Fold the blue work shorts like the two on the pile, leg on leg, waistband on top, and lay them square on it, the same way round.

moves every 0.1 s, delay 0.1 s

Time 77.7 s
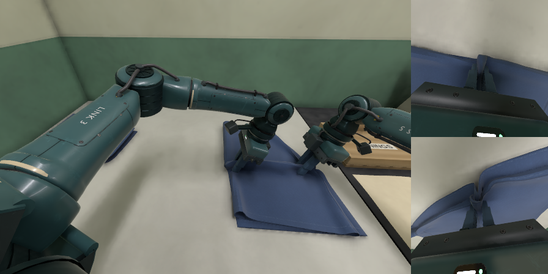C537 R569598341466594501497500400012e605544267 L523600342466594501503500600011e468534334 E526537

R501504500500500500494 L499503501500500501494
R501505500499500500495 Le501497499
R501505500499500500495
R501504499499500499495
hold
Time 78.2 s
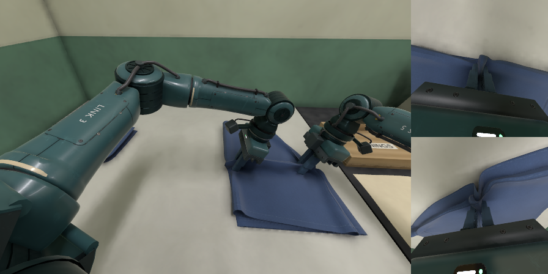C537 R569598341465594501497500400010e605544267 L523599342466594501503500600009e468532334 E526537

hold
hold
R501501500 L499500500
R501497500 L499496500
R501493500500500500500 L499491500
R501490500 L499488500
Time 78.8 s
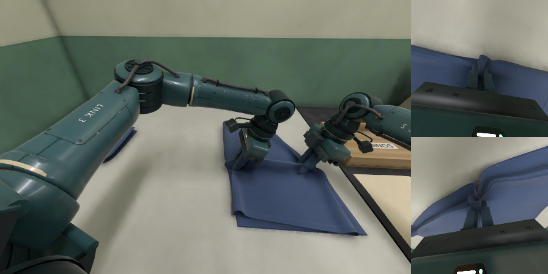C537 R569597341466594501497500400010e605543267 L523598342466594501503500600008e468532334 E526537

R501487500 L500485500
R500486500 L500484500
R500485500 L500484500
R500485500 L500484500
R500484500 L500483500
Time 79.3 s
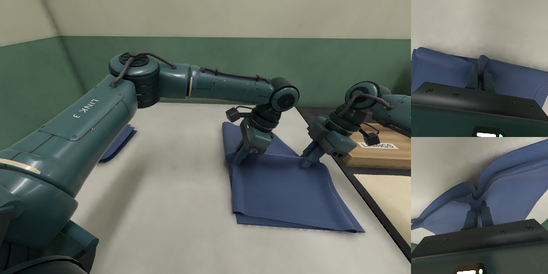C537 R570590340466594501497500400010e606540267 L523590342466594501503500600008e467529333 E526537

R500485500 L500484500
R500486500 L500485500e499489498
R500487500 L499486500e499485497
R500489500 L500489499e500487497
R501492500 L500491500e500489497
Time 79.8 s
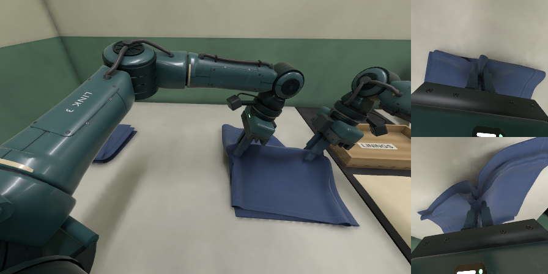C537 R569583340466594501497500400010e605537267 L523583342466594501503500600008e467524332 E526537

R501495500 L500495500e500493498
L500497500
hold
hold
R500500500
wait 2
R500496500 L500496500
R500490499501500500500 L500490499501499500500
